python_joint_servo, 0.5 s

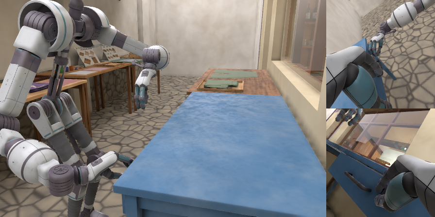R joints 4 28 19 88 123 -63 -98, 530 -414 744, 54 54 -64, 45 46 77, 6, tips 21 45 153, 30 71 155, 6 70 155. L joints 79 40 -76 127 68 -61 -3, 467 -59 932, 0 -1 -100, -8 100 -1, 76, tips 21 -10 153, 30 -106 155, 6 -106 154. Torso joints 497. Base. Camera 929 -1255 1272, -27 92 -28, 96 28 -2
right.servo_j([0.078, 0.491, 0.335, 1.527, 2.144, -1.102, -1.719])
right.gripper.move(0.006)
right.move_thumb(0.021, 0.045, 0.153)
right.move_index(0.030, 0.071, 0.155)
right.move_middle(0.006, 0.070, 0.155)
left.servo_j([1.376, 0.692, -1.333, 2.211, 1.191, -1.062, -0.059])
left.gripper.move(0.076)
left.move_thumb(0.021, -0.010, 0.153)
left.move_index(0.030, -0.106, 0.155)
left.move_middle(0.006, -0.106, 0.154)
torso.move(0.497)
base.move(0.000, 0.000, 0.000)

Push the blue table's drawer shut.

right.servo_j([0.135, 0.503, 0.302, 1.487, 2.128, -1.080, -1.701])
right.gripper.move(0.011)
right.move_thumb(0.021, 0.044, 0.153)
right.move_middle(0.003, 0.083, 0.158)
left.servo_j([1.374, 0.692, -1.333, 2.202, 1.197, -1.058, -0.067])
base.move(0.000, 0.000, -0.001)
